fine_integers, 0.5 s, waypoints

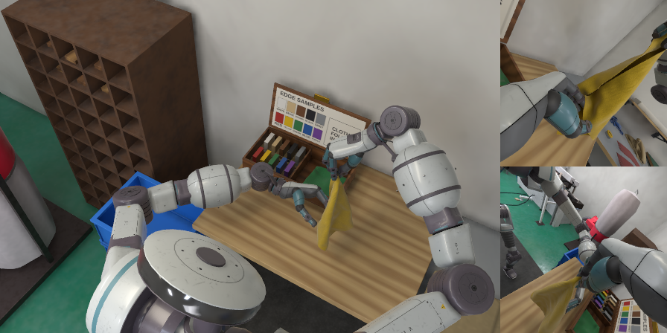R 688 -40 403, -3 9 -100, -41 91 9, 0, tips 20 53 153, 32 64 155, 6 62 154. L 669 -19 171, -57 -80 -21, -81 58 0, 32, tips 21 -32 153, 30 -84 155, 6 -84 154. Base. Camera -220 -305 1524, 54 34 -77, 52 -85 -1
68849,-3990,40251,6627,-30530,-1465,0,2035,5313,15332,3166,6444,15549,594,6212,15387,66859,-1943,17122,8375,-16271,6829,3200,2127,-3179,15315,2969,-8417,15476,587,-8420,15418,0,0,0

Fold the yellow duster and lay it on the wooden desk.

68852,-4030,40165,6515,-30551,-1451,15,2571,8545,13864,2805,4044,14431,674,5294,14917,66900,-1852,17888,8422,-16319,6946,3176,2146,-3218,15313,2965,-8371,15471,590,-8379,15414,13,22,1
